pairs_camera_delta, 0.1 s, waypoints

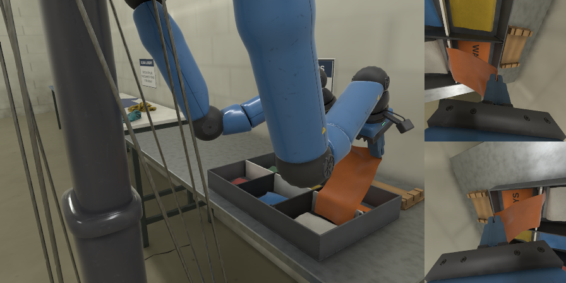R 451 27 845, 37 74 56, -74 60 -30, 3. L 398 7 927, 52 80 29, 74 -60 30, 3. Base. Camera 512, -5 -96 -29

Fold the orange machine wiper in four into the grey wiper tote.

R: position x=+7 y=+5 z=+5 rotation rx=+1.1 ry=+0.5 rz=-1.7 grip=-3 | L: position x=+6 y=+5 z=+6 rotation rx=-0.5 ry=-0.2 rz=+0.6 grip=-2 | base forward=+0 left=+1 turn_left=+0.0
